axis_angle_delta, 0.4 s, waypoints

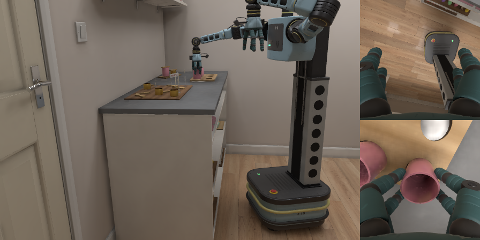R 455 -585 889, 0 0 -100, 0 100 0, 41, tips 19 -28 131, 19 29 131, -19 29 131, -19 -29 131. L 350 289 1095, 0 0 -100, 0 -100 0, 112, tips 19 66 131, 19 -66 131, -19 -66 131, -19 66 131. Base. Camera 862 1678 1171, -11 -96 -27, -99 13 -4

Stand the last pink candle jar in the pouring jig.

right position: 0.0 0.0 -0.3; rotation: -0.06 -0.97 -0.24 0.1; gripper: 4.3; thumb: 0.0 -0.2 0.0; index: 0.0 0.2 0.0; middle: 0.0 0.2 0.0; ring: 0.0 -0.2 0.0
left position: 0.0 0.1 0.0; rotation: -0.25 -0.96 -0.14 0.1
base: 0.0 0.0 0.0
